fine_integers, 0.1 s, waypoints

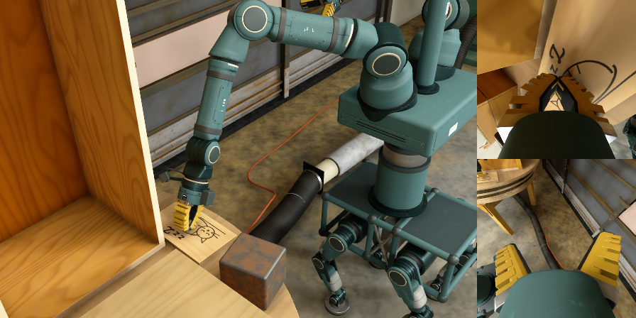R 489 -86 285, 38 78 -50, 92 -32 21, 87. L 242 753 32, -11 52 -85, 17 -83 -53, 0. Camera -557 1348 923, 58 -58 -58, -73 -69 -4
48919,-8647,28525,-18750,-15156,-12578,8701,24245,75271,3218,-25731,-2678,794,0

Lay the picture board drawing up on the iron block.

48929,-8631,28517,-18751,-15157,-12576,8699,24307,72643,2818,-25753,-2767,619,0
